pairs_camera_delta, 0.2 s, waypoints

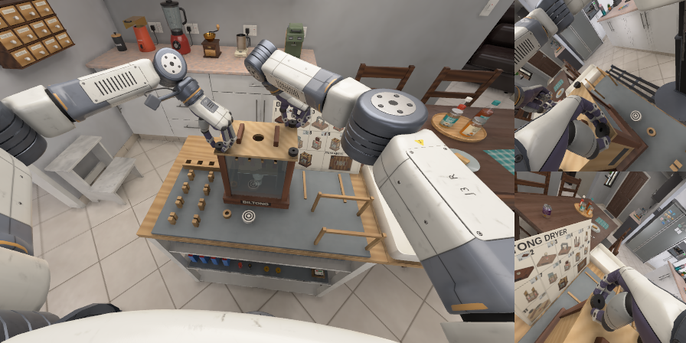R 118 -164 641, 0 64 77, 100 -3 2, 20, tips 14 29 124, 24 64 125, 5 63 125, -10 43 56, -22 41 51. L -112 -78 567, 0 65 76, -95 -24 20, 20, tips 15 -29 124, 24 -63 125, 6 -64 125, -10 -43 56, -22 -42 51. Base. Head 6 50. Camera 693, 0 -65 -76

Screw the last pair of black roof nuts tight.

R: position x=+0 y=+0 z=+0 rotation rx=-0.4 ry=-0.1 rz=+0.1 grip=-15 thumb thumb_x=+5 thumb_y=+21 thumb_z=-6 index index_x=-2 index_y=-9 index_z=-3 middle middle_x=+0 middle_y=-8 middle_z=-4 ring ring_x=+0 ring_y=-1 ring_z=+0 little little_x=+1 little_y=-1 little_z=+0 | L: position x=+1 y=+0 z=-1 rotation rx=+0.0 ry=-0.2 rz=+0.0 grip=-15 thumb thumb_x=+1 thumb_y=-18 thumb_z=-6 index index_x=-2 index_y=+9 index_z=-3 middle middle_x=+0 middle_y=+9 middle_z=-3 ring ring_x=+0 ring_y=+0 ring_z=+0 little little_x=+1 little_y=+1 little_z=+0
